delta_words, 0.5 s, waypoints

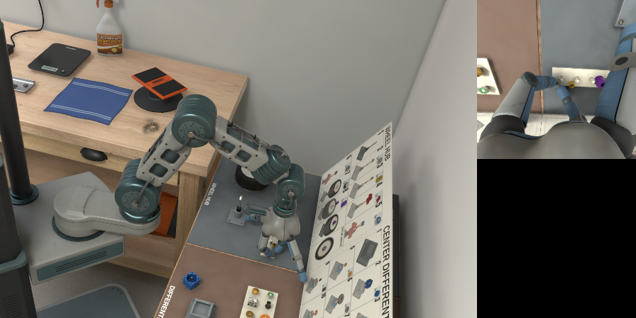R 238 1117 984, 0 100 0, 82 0 58, 8, tips 0 -13 157, 124 0 138, 0 14 158, -124 0 138. Base. Camera 1143, 8 63 77, 99 -12 0

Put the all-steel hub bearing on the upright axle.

R down 4 close 8t500504498i495500504m500492496r505500504 B500500500
